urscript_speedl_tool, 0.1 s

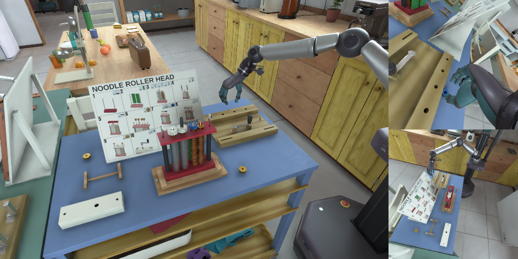R 162 574 957, 2 100 -3, -97 1 -24, 34, tips 15 22 124, 21 71 126, 4 72 125, -13 72 122, -28 74 110. Base. Camera 645, -2 61 79, 100 3 0

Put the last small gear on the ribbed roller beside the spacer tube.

speedl(in_tool([-0.008, 0.000, 0.026, 0.00, 0.00, 0.00]), a=5)
rq_move(163)
set_thumb([0.000, 0.000, 0.000])
set_index([0.000, 0.000, 0.000])
set_middle([0.000, 0.000, 0.000])
set_ring([0.000, 0.000, 0.000])
set_little([0.000, 0.000, 0.000])
set_base([0.000, 0.000, 0.00])
